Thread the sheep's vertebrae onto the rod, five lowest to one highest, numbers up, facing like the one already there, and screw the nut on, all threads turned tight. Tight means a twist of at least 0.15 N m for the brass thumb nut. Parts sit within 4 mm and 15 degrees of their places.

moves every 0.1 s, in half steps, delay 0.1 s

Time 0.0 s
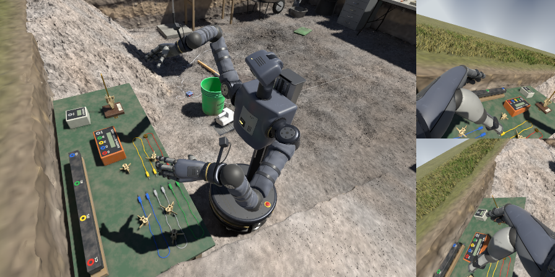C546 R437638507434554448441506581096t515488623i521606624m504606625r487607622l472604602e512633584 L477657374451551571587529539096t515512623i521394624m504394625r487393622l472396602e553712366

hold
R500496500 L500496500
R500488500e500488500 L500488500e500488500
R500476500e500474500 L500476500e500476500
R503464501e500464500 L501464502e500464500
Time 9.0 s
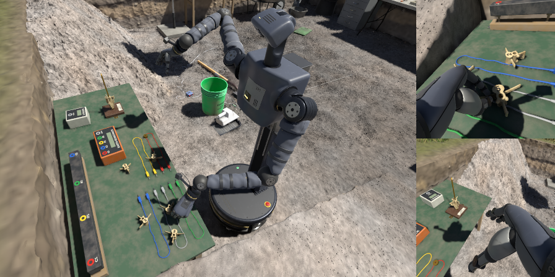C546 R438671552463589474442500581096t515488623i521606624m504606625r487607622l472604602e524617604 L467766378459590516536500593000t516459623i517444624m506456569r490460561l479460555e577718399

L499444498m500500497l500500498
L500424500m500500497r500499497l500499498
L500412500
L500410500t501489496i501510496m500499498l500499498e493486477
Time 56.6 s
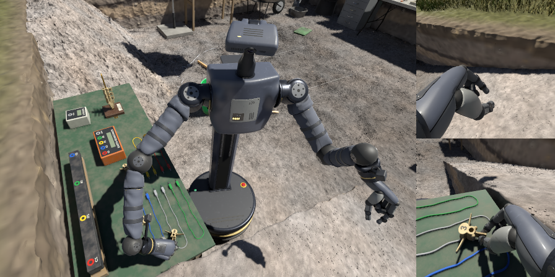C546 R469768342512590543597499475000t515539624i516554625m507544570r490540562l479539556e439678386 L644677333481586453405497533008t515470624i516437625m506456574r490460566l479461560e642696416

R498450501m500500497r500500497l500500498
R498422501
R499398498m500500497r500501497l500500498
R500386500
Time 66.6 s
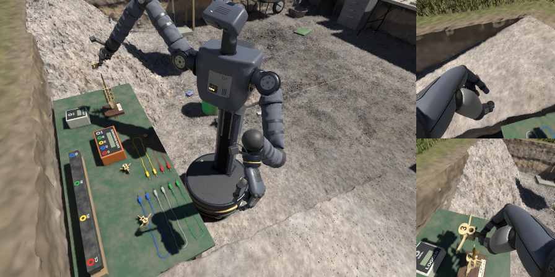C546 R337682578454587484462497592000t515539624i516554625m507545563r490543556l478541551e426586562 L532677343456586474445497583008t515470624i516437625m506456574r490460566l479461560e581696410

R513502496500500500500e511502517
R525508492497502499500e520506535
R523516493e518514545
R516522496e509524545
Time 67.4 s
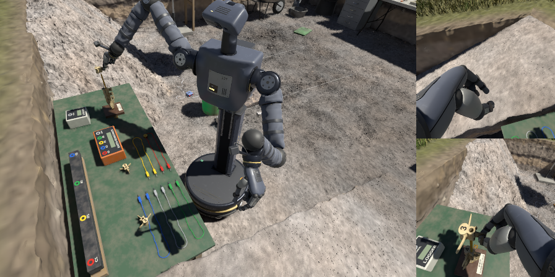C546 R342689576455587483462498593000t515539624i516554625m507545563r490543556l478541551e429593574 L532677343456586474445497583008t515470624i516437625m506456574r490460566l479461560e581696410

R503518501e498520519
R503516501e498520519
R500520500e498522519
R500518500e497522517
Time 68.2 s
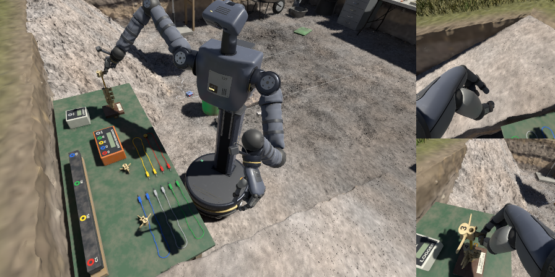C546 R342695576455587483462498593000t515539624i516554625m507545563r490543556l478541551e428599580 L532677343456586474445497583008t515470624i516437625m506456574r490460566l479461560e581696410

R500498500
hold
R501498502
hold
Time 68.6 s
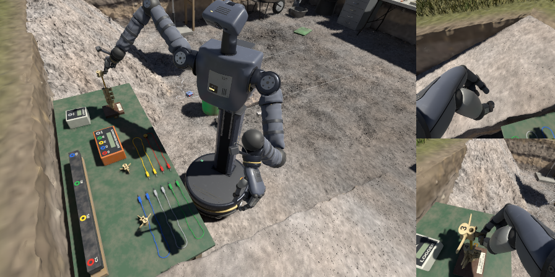C546 R342695576455587483462498593000t515539624i516554625m507545563r490543556l478541551e428599580 L532677343456586474445497583008t515470624i516437625m506456574r490460566l479461560e581696410

hold
hold
R500518500e496520513
R500540500e491544527
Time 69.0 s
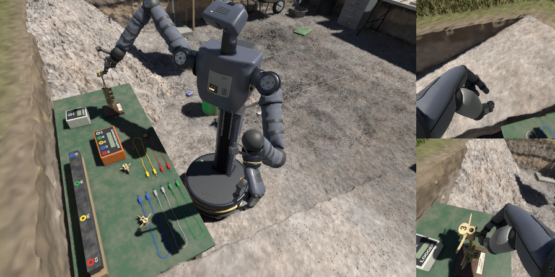C546 R342696576455587483462498593000t515539624i516554625m507545563r490543556l478541551e428601581 L532677343456586474445497583008t515470624i516437625m506456574r490460566l479461560e581696410

R500560500e487562533
R501572502e485572532
R501580502e485576528
R502574499e487572522
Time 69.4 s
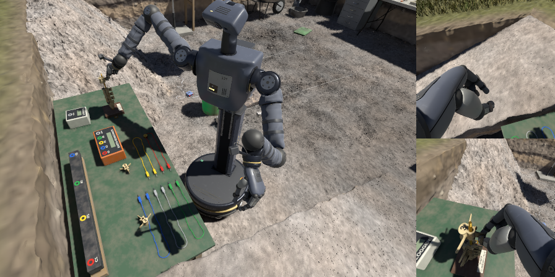C546 R342709576455587483462498593000t516539624i516554625m507545563r490543556l478541551e426611586 L532677343456586474445497583008t515470624i516437625m506456574r490460566l479461560e581696410

R502550499e491550513
R502524499t501510497i501491497e497526508
R501508502t501503499i501497499
Rt500499500i500501500
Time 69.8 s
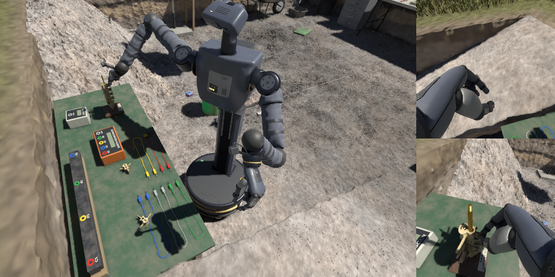C546 R342718576454587483462498593000t515539624i516554625m507545563r490543556l478541551e424623589 L532677343456586474445497583008t515470624i516437625m506456574r490460566l479461560e581696410

Rt500498500i500502500
Rt500497500i499503500
Rt500496500i499504500
Rt500495500i499506500m500498503r500498504l500500503
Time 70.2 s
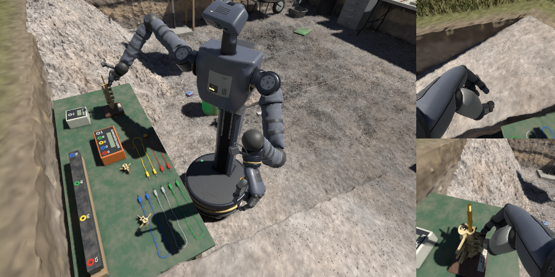C546 R342718577455587483462498593001t515535624i516557625m507545563r490543556l478541551e424623589 L532677343456586474445497583008t515470624i516437625m506456574r490460566l479461560e581696410

Rt500496500m500498505l500499503
Rt500497500i500504500m500499508r500498507l501498506
Ri500502500r500499504l501499503
Rm499501504r500500504l500500503
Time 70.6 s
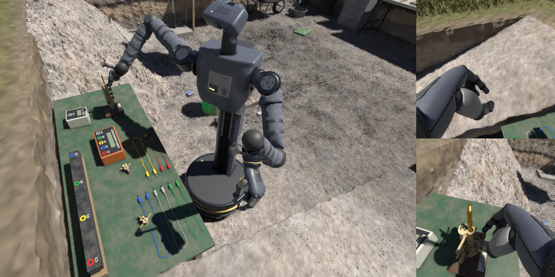C546 R342718576455587483462498593007t515531624i516563625m507543570r490541562l478540556e424622589 L532677343456586474445497583008t515470624i516437625m506456574r490460566l479461560e581696410

Rm499500502r500500502l500500502
Rm500500502r500500502
Rm500500502r500500502
Rl501500501
R502498499t500497500i500502500r500499501
R511492504
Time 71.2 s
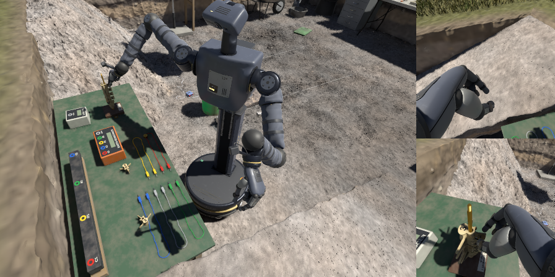C546 R342718576455587483462498593009t515530624i516564625m506543574r490541566l479540559e424622589 L532677343456586474445497583008t515470624i516437625m506456574r490460566l479461560e581696410

R521482510e527492518
R532472520i499501500e543490528
R543466519e549482527
R556468492e553490530
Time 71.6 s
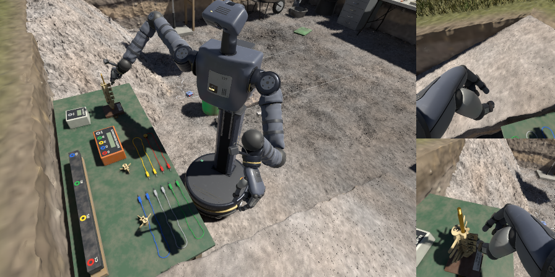C546 R348713580454587483462498593011t515528624i515565625m506543574r490540566l479540559e432619594 L532677343456586474445497583008t515470624i516437625m506456574r490460566l479461560e581696410

R563476455e542504526
R562490418500494500500e519510515
R557502395500486500500e496524504
R551510387499476498500e487534502
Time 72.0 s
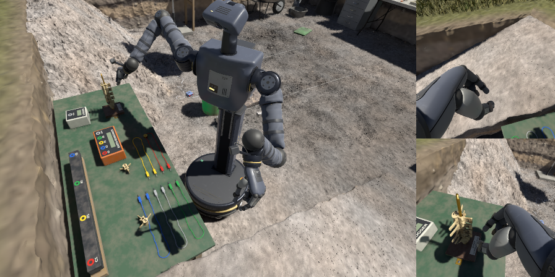C546 R360710567455587482460498591011t515528624i515565625m506543574r490540566l479540559e438620598 L532677343456586474444497583008t515470624i516437625m506456574r490460566l479461560e581696410

R547514387499468498500e481530498
R547516387500466500500
R545516384498464501500
R542516383498464501500
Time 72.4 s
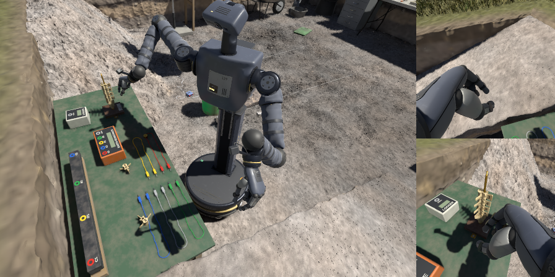C546 R372713539461587471437498578011t515528624i515565625m506543574r490540566l479540559e430628595 L532677343456586473444497583008t515470624i516437625m506456574r490460566l479461560e581696410

R540518384499464498500
R539520385499464498500
R539520385500464500500
R539522385500464500500
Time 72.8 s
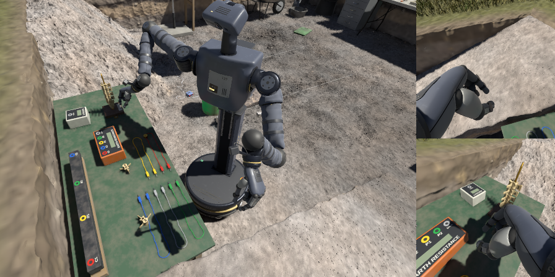C546 R380716517469587462421499561011t515528624i515565625m506543574r490540566l479540559e420632589 L532677343456586474444497583008t515470624i516437625m506456574r490460566l479461560e581696410

R538522383497464499500
R536522384497464499500
R536522384500464500500
R536522384500464500500
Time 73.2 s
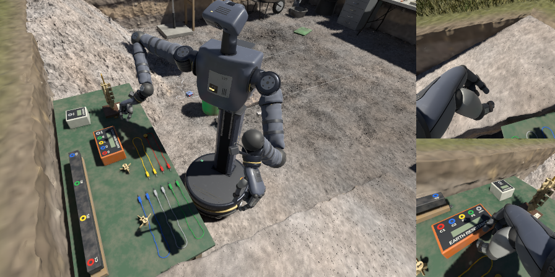C546 R388721492481587455407499538011t515528624i515565625m506543574r490540566l479540559e406641574 L532677343456586474444497583008t515470624i516437625m506456574r490460566l479461560e581696410

R536522384500466500500
R533522383500466500500
R533524383499464498500
R533524383497464499500
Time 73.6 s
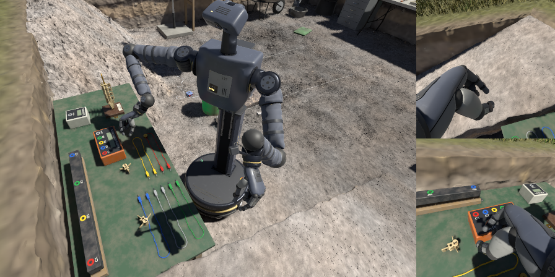C546 R397727463495587452400499509011t515528624i515565625m506543574r490540566l479540559e396653551 L532677343456586474444497583008t515470624i516437625m506456574r490460566l479461560e581696410

R536526384498464501500
R536526384500464500500e490528409
R533526383500464500500e495522409
R531526384500464500500e501522412
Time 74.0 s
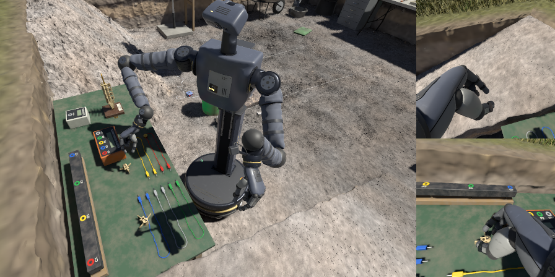C546 R405732441506587452401499486011t515528624i515565625m506543574r490540566l479540559e394659536 L532677343456586473444497583008t515470624i516437625m506456574r490460566l479461560e581696410

R533528383499464498500e507524411
R533528383497466499500e513520409
R531530384498466501500
R531532384500464500500
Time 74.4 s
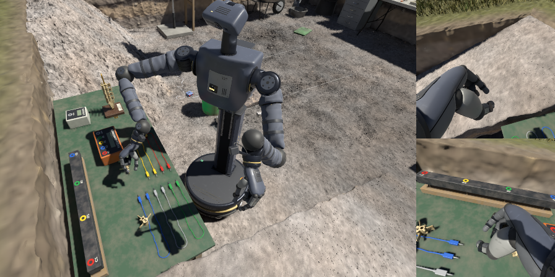C546 R413739412521587455410499457011t515528624i515565625m506543574r490540566l479540559e396665511 L532677343456586473444497583008t515470624i516437625m506456574r490460566l479461560e581696410

R531532384500464500500
R531534384500466500500e540514402
R531538388499466498500e550508395
R530538398499468498500e556506403
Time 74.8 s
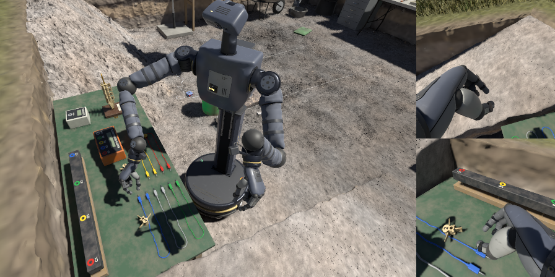C546 R421747387533587463424500435011t515528624i515565625m506543574r490540566l479540559e405667490 L532677343456586473444497583008t515470624i516437625m506456574r490460566l479461560e581696410

R523534412500474500500e561502407
R518530433500480500500e559498421
R512522452498486501500e552496438
R504510476498492501500e530498467
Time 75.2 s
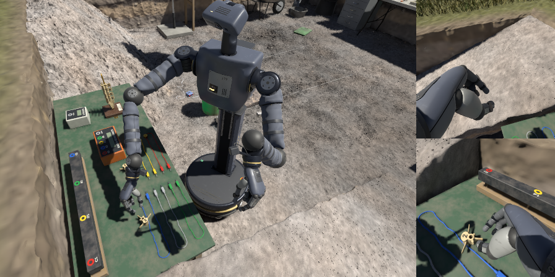C546 R426753373538587468435501424011t515528624i515565625m506543574r490540566l479540559e415667475 L532677343456586474444497583008t515470624i516437625m506456574r490460566l479461560e581696410

R499502494
hold
hold
hold
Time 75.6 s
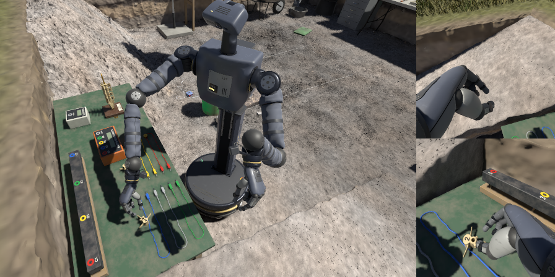C546 R426754371539587468437500422011t515528624i515565625m506543574r490540566l479540559e419667471 L532677343456586474444497583008t515470624i516437625m506456574r490460566l479461560e581696410

hold
R500502500
R500502500
hold
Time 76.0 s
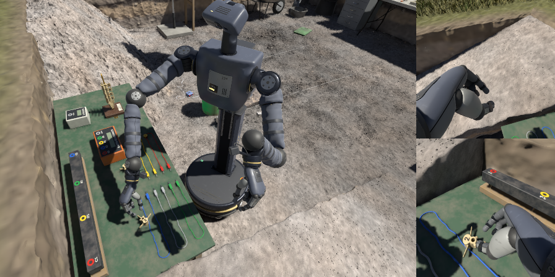C546 R426754371539587468437500422011t515528624i515565625m506543574r490540566l479540559e419667471 L532677343456586474445497583008t515470624i516437625m506456574r490460566l479461560e581696410

hold
R498524501
R494548501t500499500
R494558501t500504499i500496499m500500499r500500499
R497548499t500502500i500497500m500501500r499500500
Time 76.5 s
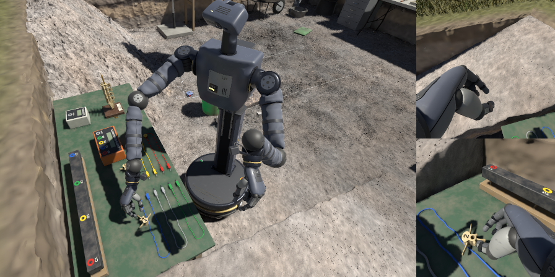C546 R426759371539587469437500422012t515528624i515565625m506543574r490540566l479540559e422671470 L532677343456586474444497583008t515470624i516437625m506456574r490460566l479461560e581696410

R500536500t500503501m500500501
R500524500t500499500i500501500m500500501
Rt501505499i501494499m500500499r500501499l500500499
R500504500t500501500i500499500m500500499r501500500l500499500
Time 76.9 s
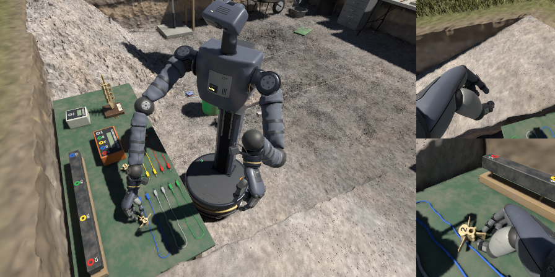C546 R425768371539587468437500422008t515530624i515563625m506544575r490540566l479540559e430676466 L532677343456586474444497583008t515470624i516437625m506456574r490460566l479461560e581696410

Rt500506499i500495499m500500498r500500499l500500499
R500500500t499499501i499502501m500500501r500500501l500500501
Rt500502500i500497500m500500501r500501500
Rt500497501i500503501r500500501
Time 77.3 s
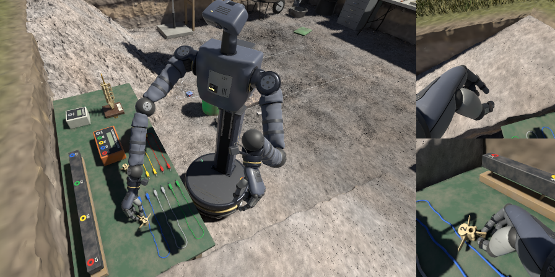C546 R425768371539587468437500422003t515534624i516560625m506544574r490540566l478539559e430676466 L532677343456586474445497583008t515470624i516437625m506456574r490460566l479461560e581696410

Rt500502500i500497500
Rt500504500i500496500
hold
Rt500504500i501495500
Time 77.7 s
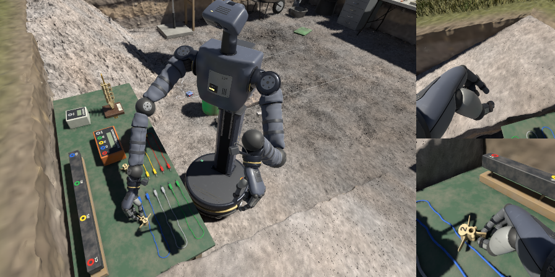C546 R425768371539587468437500422000t515537624i516556625m506544574r490540566l478539560e430676466 L532677343456586474445497583008t515470624i516437625m506456574r490460566l479461560e581696410

Rt500503500i501496500
Rt500499500i500498500
Rt500505498i500495498m500500499r500500499l501500499
Rt501511496i502490496m500500497r500500497l501500497
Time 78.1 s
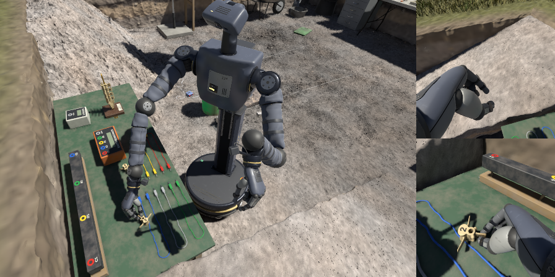C546 R425768371539587468437500422000t515537624i516554626m506544574r490540566l479539560e430676466 L532677343456586474445497583008t515470624i516437625m506456574r490460566l479461560e581696410

Rt501515495i502488495
R501492502i502488495m500500497r500500497l501500497
R501478502m500500497r500500497
R498456501t502513496i502487495m500500497r500500497l500500498
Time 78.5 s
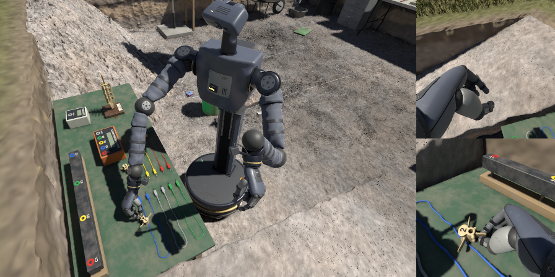C546 R425766371539587469437500423000t515539624i516553625m506544570r490540562l479539556e427675468 L532677343456586474445497583008t515470624i516437625m506456574r490460566l479461560e581696410

R499434498m500500497r500500497l500500498
R500416500m500500497r500500497l500500498e448442521
R501408502500500500500e453432517
R501412502m500500497r500501498l500501498
